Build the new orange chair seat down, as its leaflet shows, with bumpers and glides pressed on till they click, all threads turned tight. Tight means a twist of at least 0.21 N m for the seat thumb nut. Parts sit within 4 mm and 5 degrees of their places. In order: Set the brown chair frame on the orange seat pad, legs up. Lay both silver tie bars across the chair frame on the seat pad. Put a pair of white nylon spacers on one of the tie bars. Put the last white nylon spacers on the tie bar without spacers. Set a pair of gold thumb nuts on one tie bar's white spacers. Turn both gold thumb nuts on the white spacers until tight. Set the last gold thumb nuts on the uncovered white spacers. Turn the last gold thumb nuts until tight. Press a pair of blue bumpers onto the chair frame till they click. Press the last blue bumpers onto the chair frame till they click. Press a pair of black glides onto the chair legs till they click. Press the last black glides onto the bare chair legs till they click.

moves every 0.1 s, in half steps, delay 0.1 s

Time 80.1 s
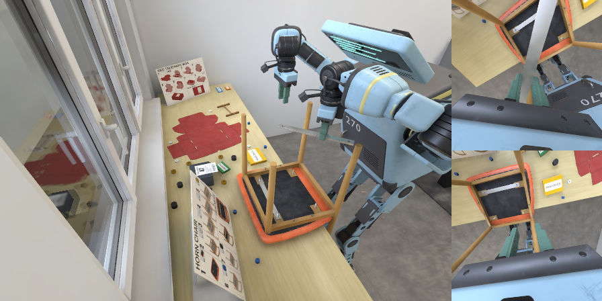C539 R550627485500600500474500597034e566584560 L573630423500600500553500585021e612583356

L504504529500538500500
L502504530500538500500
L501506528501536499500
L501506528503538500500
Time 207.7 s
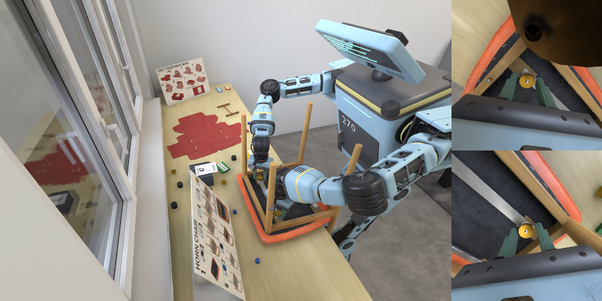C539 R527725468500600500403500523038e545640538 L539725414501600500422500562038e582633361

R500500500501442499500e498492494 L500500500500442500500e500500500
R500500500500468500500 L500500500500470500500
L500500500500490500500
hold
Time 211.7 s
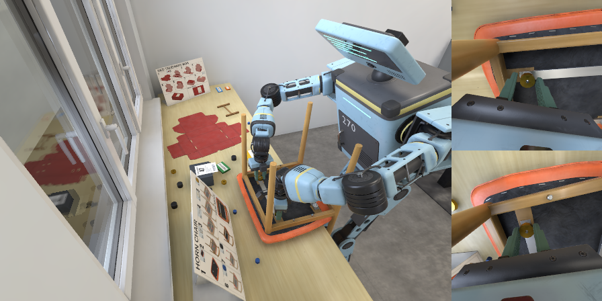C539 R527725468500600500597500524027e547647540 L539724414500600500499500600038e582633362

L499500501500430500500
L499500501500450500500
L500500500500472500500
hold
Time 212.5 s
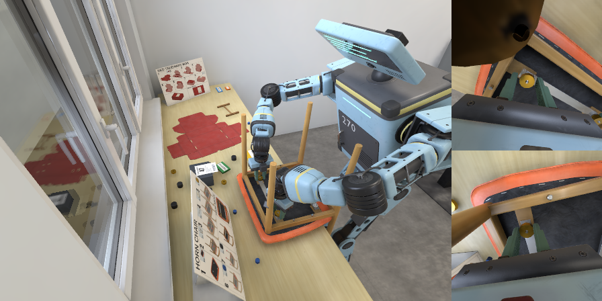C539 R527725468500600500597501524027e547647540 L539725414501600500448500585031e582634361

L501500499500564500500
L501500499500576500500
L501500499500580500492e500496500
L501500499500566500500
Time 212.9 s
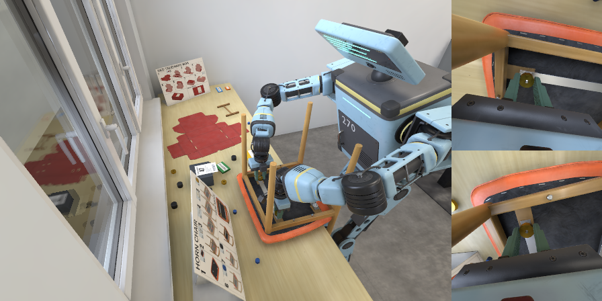C539 R527725468499600500597501524027e547647540 L539725415501600500490500599027e581633362

L501500499500548500500
L501500499500528500500
hold
hold
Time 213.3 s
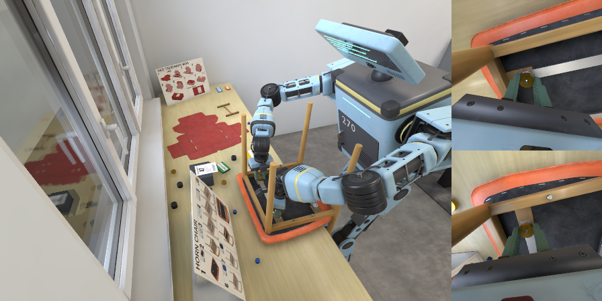C539 R527725468499600500597501524027e547647540 L539725415500600500525500597027e581633362

R500500503500500500511 L501500499500502500511
hold
hold
hold
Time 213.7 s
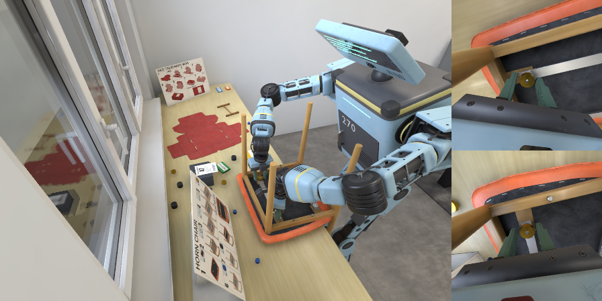C539 R527725469499600500597501523038e547647540 L539725414500600500526500597038e581633362

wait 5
R501500499
hold
hold
hold
R500478500 L500486500
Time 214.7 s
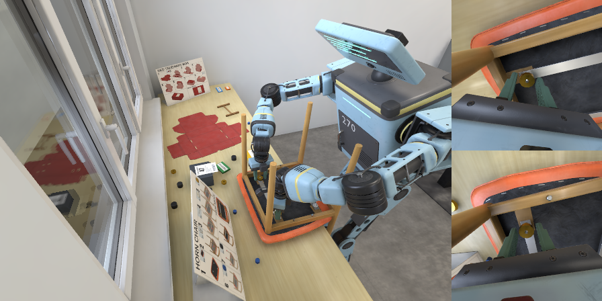C539 R527725468499600500597501523038e547647540 L539725414500600500526500596038e581633361

R500454500 L500472500
R499430499e494460508 L499458499
R501422501e494454511 L499452499
R507422507500490500500 L500442500e505462493
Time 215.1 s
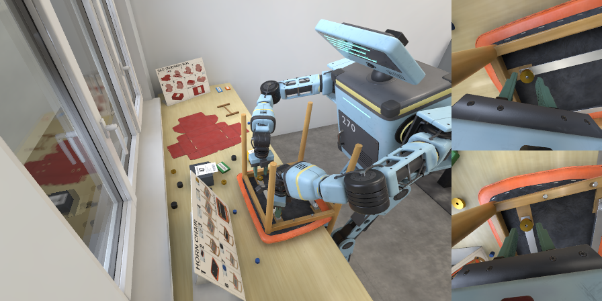C539 R527716468499600500597501524038e546642541 L539719414500600500526500596038e582630360

R513432515501478499500 L500438500e506460492
R519446521501470499500 L501432501e508460491
R523464523500466500500 L506432498501496499500e511462488
R521468521500464500500 L510430496501492499500
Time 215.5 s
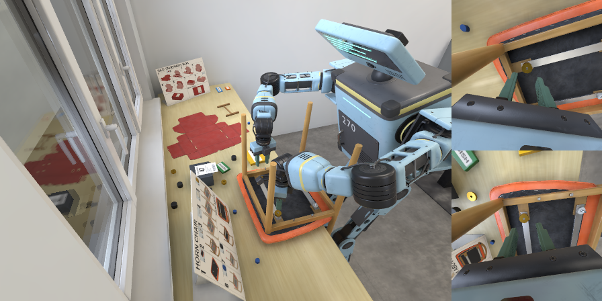C539 R530701471499600500593501537038e546633546 L540706415500600500526500596038e583622358

R521468521501464499500 L516430494499490499500
R523470523501464499500 L522432494499490499500
R523470523499464499500 L522432494500488500500
R523468523499464499500 L520432496500488500500e521460487
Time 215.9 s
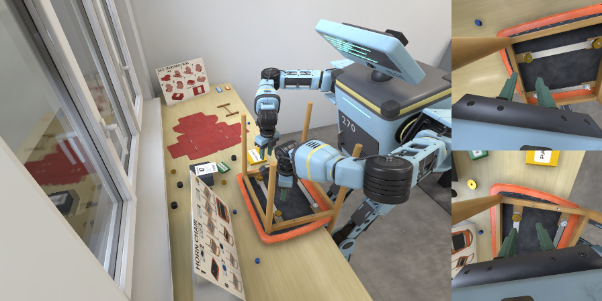C539 R535694476499600500579501561038e547630552 L543690413501600500520500598038e587614355

R523468523500464500500 L520432493500488500500e522458489
R523468523501464499500 L520432493500488500500
R523470523501464499500 L522432494499488499500
R520464522500464500500 L520430496499488499500
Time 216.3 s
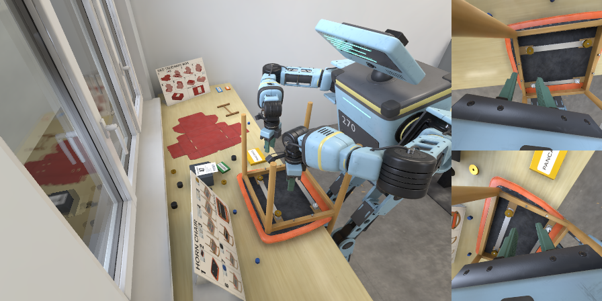C539 R540687481500600500560500580038e550626558 L548676412500600500510500599038e593605351

R520458522500466500500 L520432493500488500500
R519448518501466499500e510470518 L520434493500488500500e526466490
R516438515501464499500e510464515 L522432494500486500500e524464494
R512424511499464499500 L522432494500486500500e524466494
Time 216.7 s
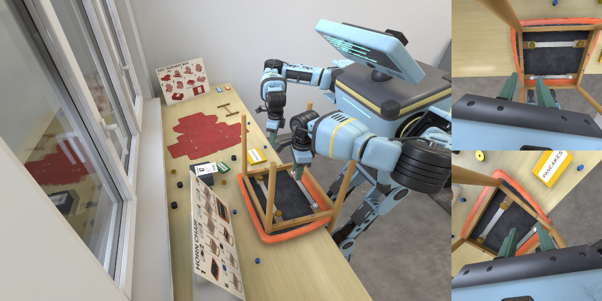C539 R544678486500600500536500593038e552622563 L552660411500600500501500600038e598598349

R509414510500466497500e507476507 L522432494500488497500e523470496
R507404507500468500500e506460500 L519430494501488499500e524468497
R504402504501468499500e504454496 L520436493499488499500
R500392500500470500500e506450489 L520430493499488501500
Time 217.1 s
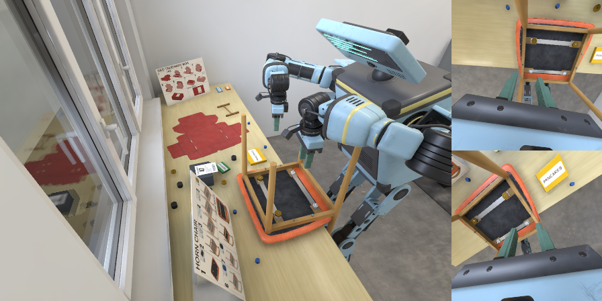C539 R546660488500600499510501599038e554614565 L557646410501600500491500600038e603591348

R501398499501472499500e505456488 L519436494500488500500
R500404500501476499500e511446488 L517446495500490500500
R500412500500478500500e516438488 L513456497500492500500
R500432500500482500500e517444493 L510466496
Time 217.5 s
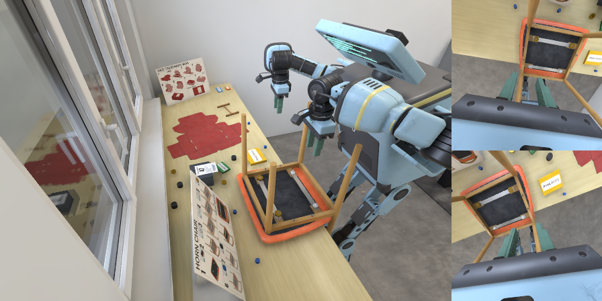C539 R546637488500600500489500599038e556603563 L561632408500600500483500599038e609585348

R500458500500488500500e516460497 L506480498499496499500e506494500
R499478499e510478499 L503488500
Re501496499
hold
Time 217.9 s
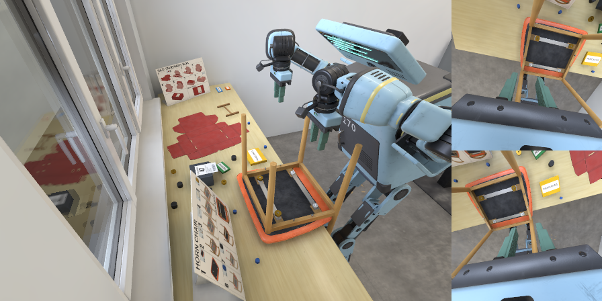C539 R546627488500600500479500598038e559594562 L563627408501600500480501598038e610583348

hold
hold
hold
Re506490500
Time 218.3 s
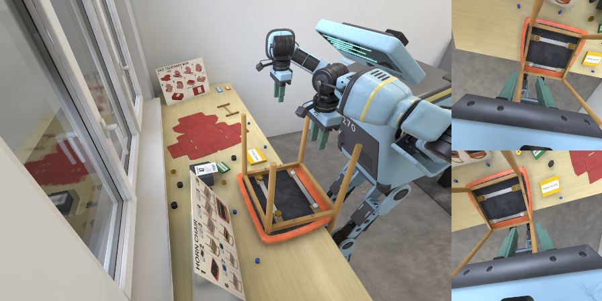C539 R546626488500600500479500598038e559593562 L563626408500600499480501598038e610583348

Re515474502
Re522464504
Re525462504
Re525462502
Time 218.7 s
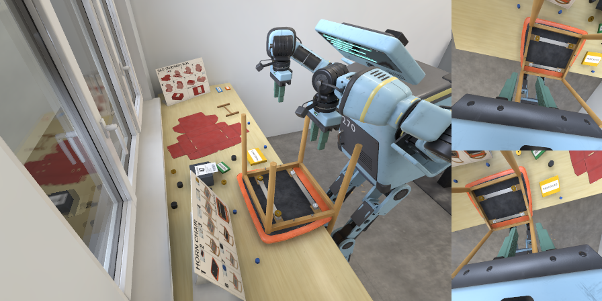C539 R546626488500600500480500598038e562589562 L563626408500600499480501598038e610583348

Re527462500
Re528460499
hold
hold
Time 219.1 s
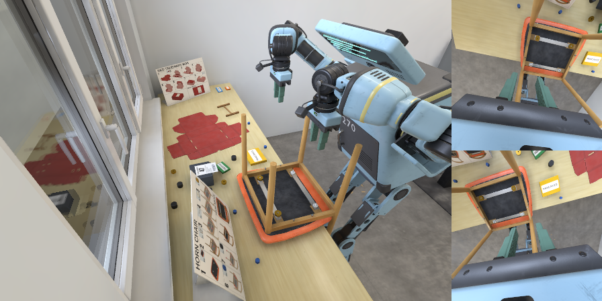C539 R546626488500600500479500598038e568580562 L563626408500600499480501598038e610583348

hold
hold
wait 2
B500499500
B500497500
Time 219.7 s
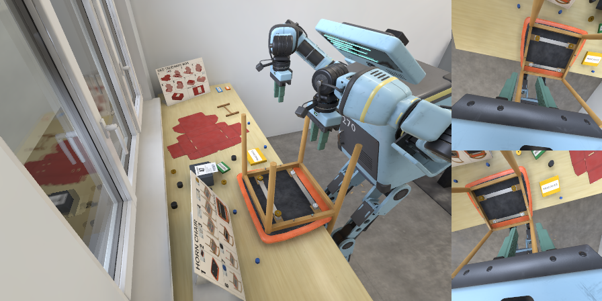C539 R546627488500600500479500598038e568580562 L563626408500600499480501598038e610583348

B500494500
B500490500
B500487500
B501485500
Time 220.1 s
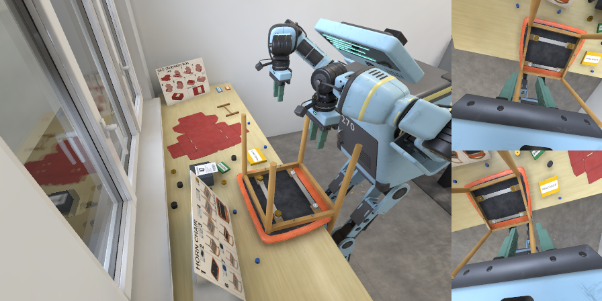C539 R546626490500600500480500598038e568580565 L563626410500600500480500598038e610583351

B501482500
B501479499
B500477499
B500474500
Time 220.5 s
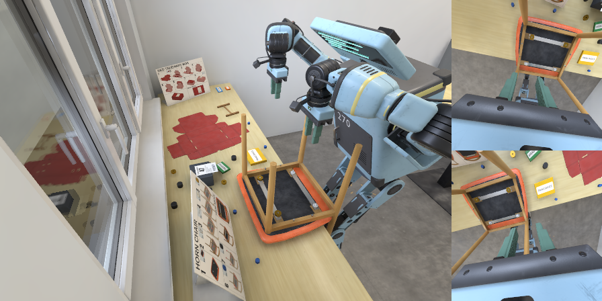C539 R544627498500600500480500598038e566580572 L560626418500600500480500598038e608583358

B501472500
B501470500
B501468500
B501466500
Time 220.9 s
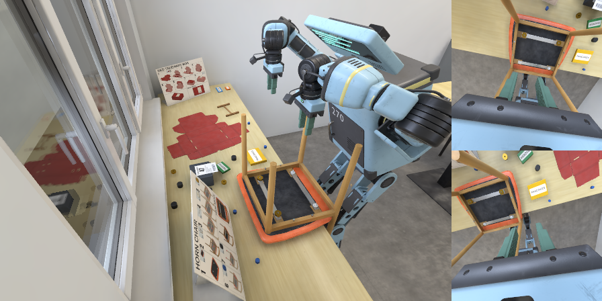C539 R541626510500600500480500598038e563580584 L558626430500600499480501598038e605583370

B501465499
B501464499
B501463499
B501462500
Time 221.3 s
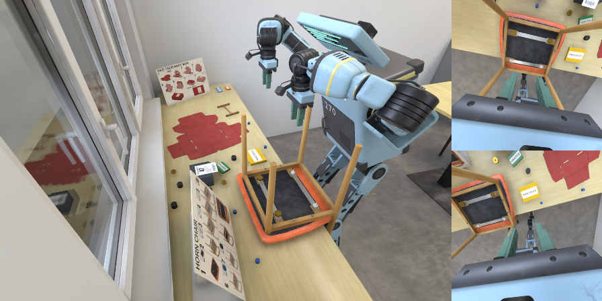C539 R538627525500600500480500598038e560580599 L554626445500600499480501598038e601583385

B501461500
L500500500 B501460500
B502460499
B502461499
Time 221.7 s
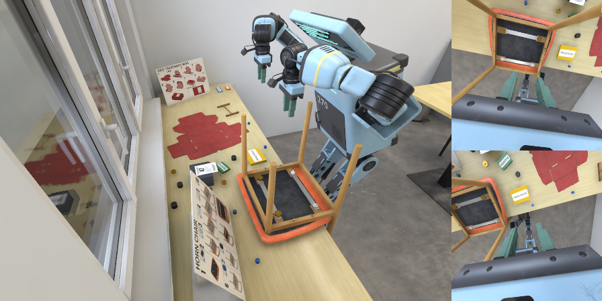C539 R534627542500600500480500598038e556580616 L550626461500600499480501598038e597583402

B501462499
B501462500
B501462500
B501463500
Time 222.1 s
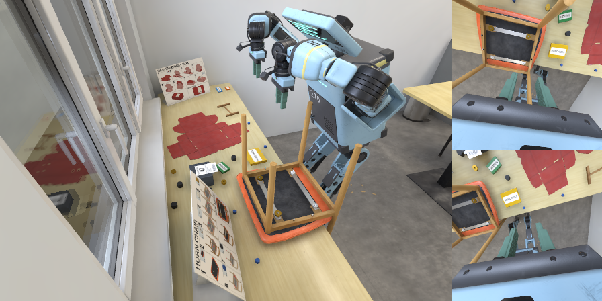C539 R530627559500600500480500598038e552580633 L546626478500600499480501598038e593583418

B501465499
B501467499
B501468500
B501470500
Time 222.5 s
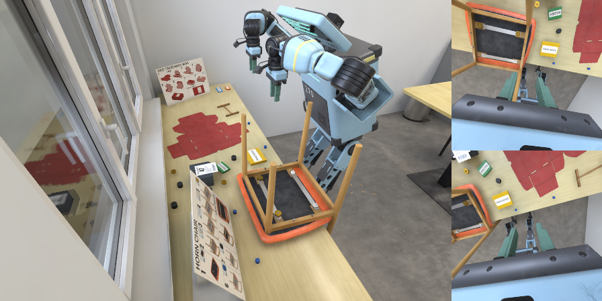C539 R526627574500600500480500598038e549580648 L542626494500600499480501598038e589583434

B501472500
B501474500
B500477500
B500480499
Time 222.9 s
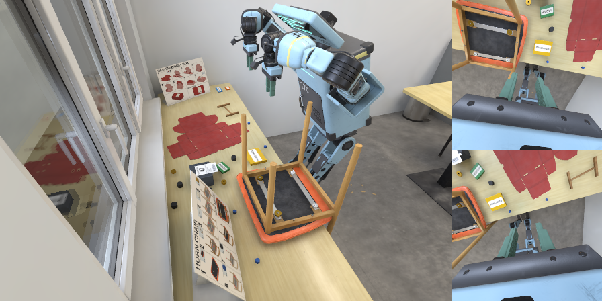C539 R523627586500600500480500598038e546580660 L540626506500600499480501598038e586583446

B500482499
B501484500
B501487500
B500491500
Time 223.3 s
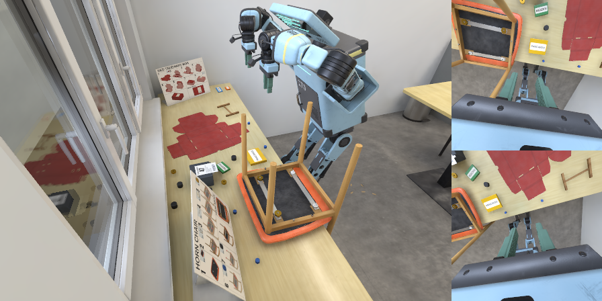C539 R522627594500600500480500598038e544580668 L538626514500600499480501598038e584583454

B500494500
hold
B503498497
B510495486
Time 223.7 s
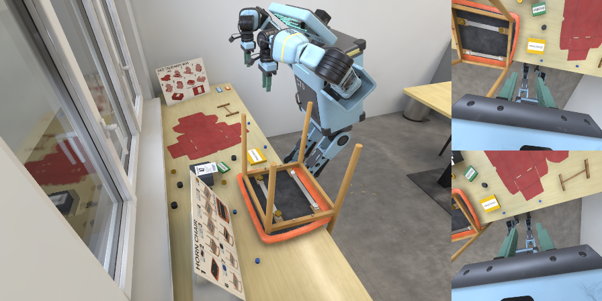C539 R521626597500600500480500598038e544580671 L537626517500600499480501598038e584583457

B521489471
B532483457
B540478446
B546474437
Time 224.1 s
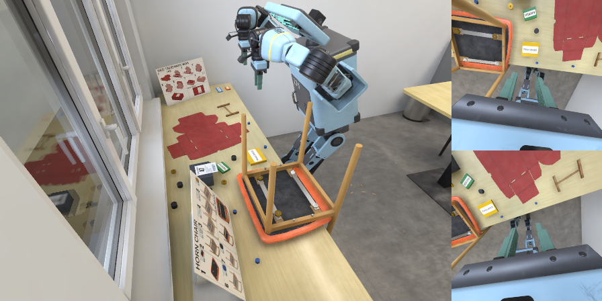C539 R515626607500600500488500599038e543580680 L525626526500600500488500599038e566583463

B550472430
B552471428
B551472430
B547474434
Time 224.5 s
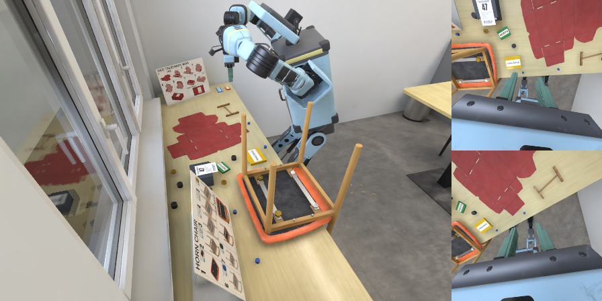C539 R500626638500600500509500600038e543580703 L493626556500600499509501600038e521583486

B541477442
B534481452
B525487466
B514493480
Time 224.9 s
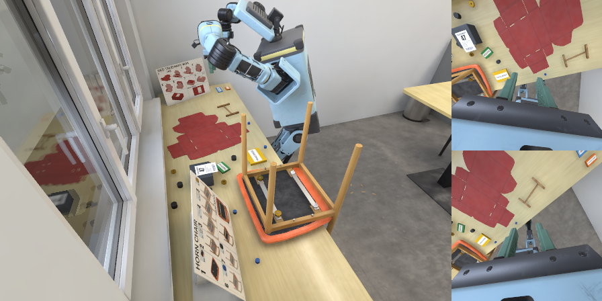C539 R493627667500600499526500596038e547580722 L471627588500600499526501596038e486583513

hold
L505498493503500500500
hold
hold
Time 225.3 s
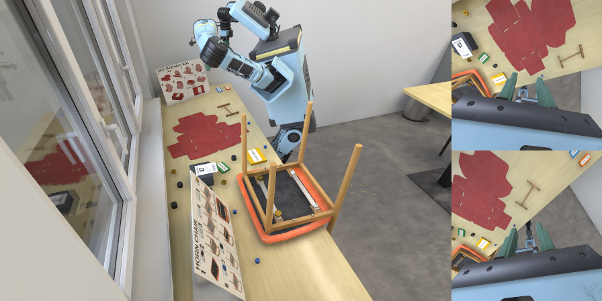C539 R493627672500600500530500595038e548580726 L468626593500600500530500595038e480583518

hold
hold
L501500499
hold
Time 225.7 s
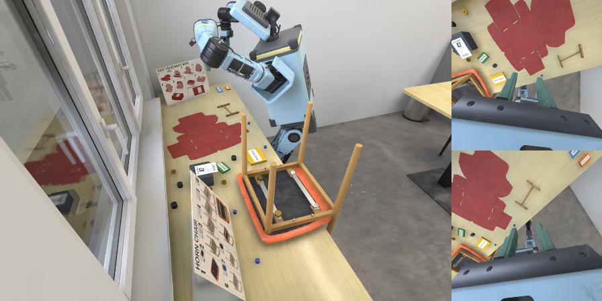C539 R492627672500600500530500595038e548580726 L468626594500600500530500595038e480583518

hold
hold
L487510482500498500512
L473520460500496500500
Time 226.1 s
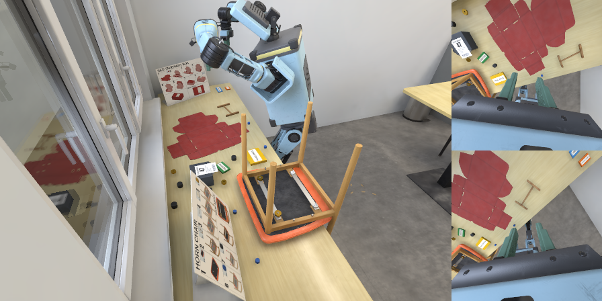C539 R493627672500600500530500595038e548580726 L468626593500600500530500595038e480583518

L460532439500496500500
L449538425500494500500
L444542419500494500500e512540441
L443544417500494500500e515540444
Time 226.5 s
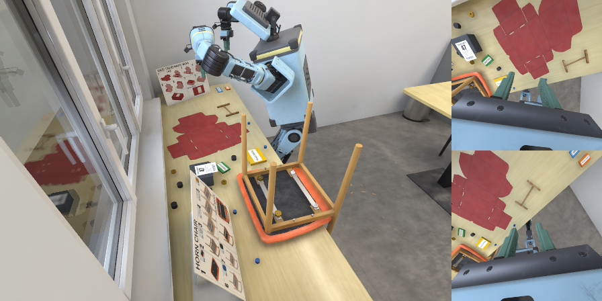C539 R493627672500600500530500595038e548580726 L460633581500600500526500596050e481590508

L444542419499492501500e517538447
L443542417499492501500
L443544417499494501500
L443544417499494501500
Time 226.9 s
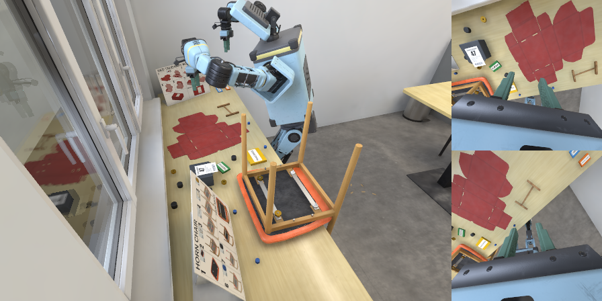C539 R493627672500600500530500595038e548580726 L448642563500600500521500598050e485599497

L444544419500492500500
L444542419500492500500e513528475
L443542417499492501500e513518481
L443542417499494501500
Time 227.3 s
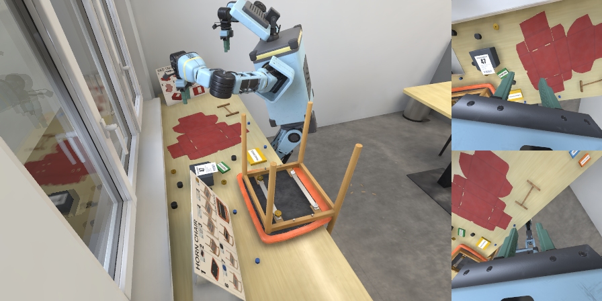C539 R493627672500600500530500595038e548580726 L435652545501600501516499599050e488607490

L443544417499494501500
L443544417499492501500
L444544419500492500500
L444546421500494500500
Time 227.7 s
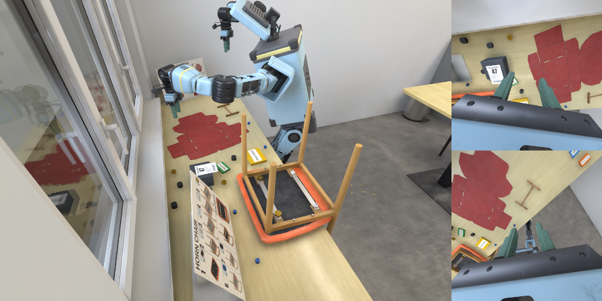C539 R493627672500600500530500595038e548580726 L423661527500600500511500599050e488612487

L448556426499494501500e484516512
L452568433499494501500e482516516
L462582448500496503500e481524514
L473594463500496503500e482532513
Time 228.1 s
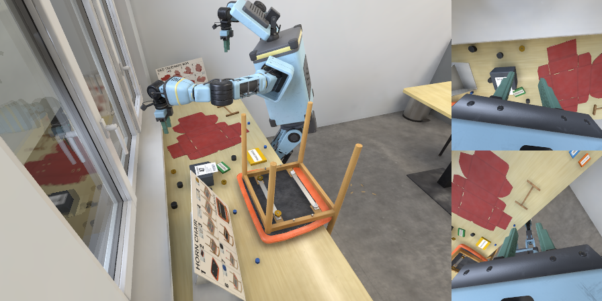C539 R493626672500600500530500595038e548580726 L412673510501600500506500600050e485616490

L484604479e484536512
L491608492
L497608500
L499604501
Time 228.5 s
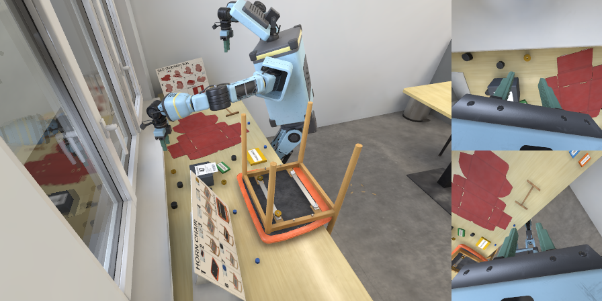C539 R493627672500600500530500595038e548580726 L407696504500600500504500600050e481623493

L501598501
L501586501
L500566500e484528522
L499544501
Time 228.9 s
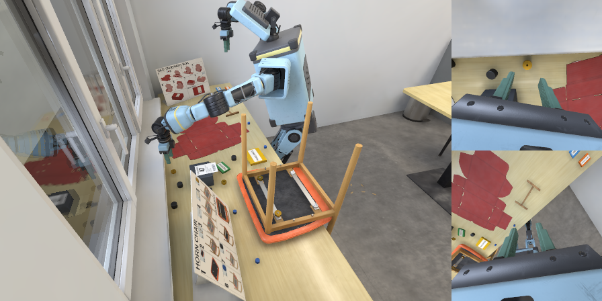C539 R493627672500600500530500595038e548580726 L407717505500600500504500600050e478633496

L499520501
L501508499
L500500500
hold
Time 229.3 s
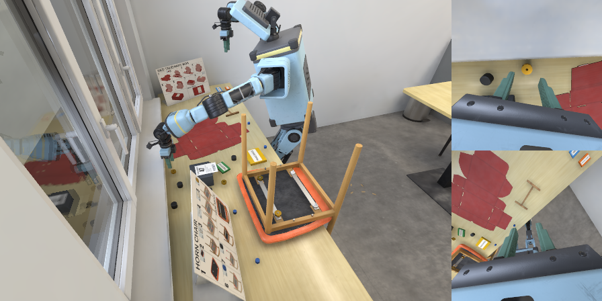C539 R493627672500600500530500595038e548580726 L407723505500600500504500600050e477636499

L500504500
L500522500
L501542501
L501552501
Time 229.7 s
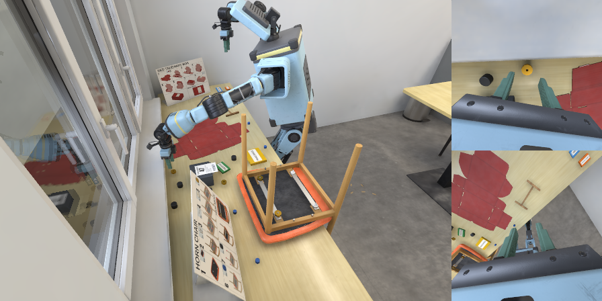C539 R493627672500600500530500595038e548580726 L407725505500600500504500600050e477637499

L500552500
L501544501
L501534501
L500518500
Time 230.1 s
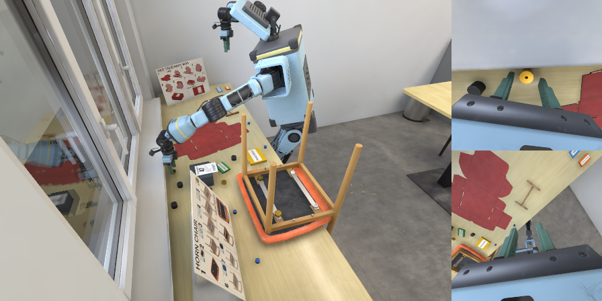C539 R493627672500600500530500595038e548580726 L407736505500600500504500600050e475644504

hold
L500500500
hold
L500502500499500499460
L500504500499500499460
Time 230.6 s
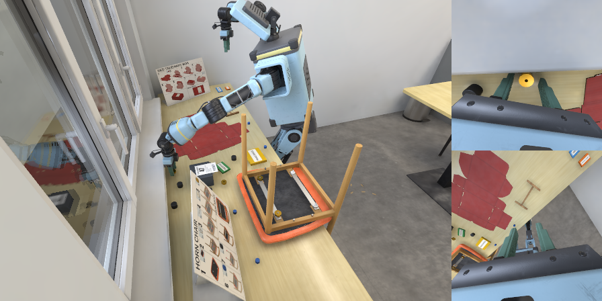C539 R493627672500600500530500595038e548580726 L407738505500600500504500600050e475646505

L500506500500500500460
L500504500500500500470
hold
hold
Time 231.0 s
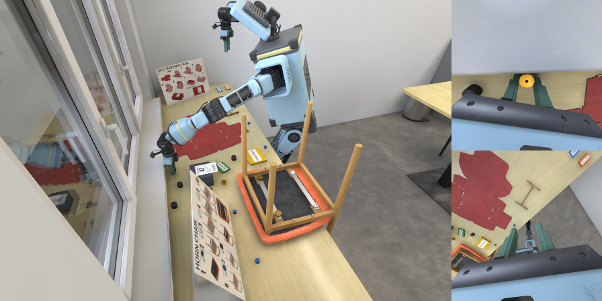C539 R493627672500600500530500595038e548580726 L407738505500600500504500600028e475646506

L500482500
L499456499
L499436499e507452472
L500428500e510450472
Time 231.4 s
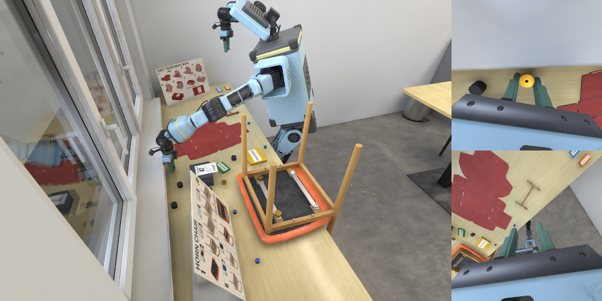C539 R493627672500600500530500595038e548580726 L407732505500600499504501600028e475643503

L500416500e513450470
L500406500e516450470
L500398500e519448473
L501394501e517452477
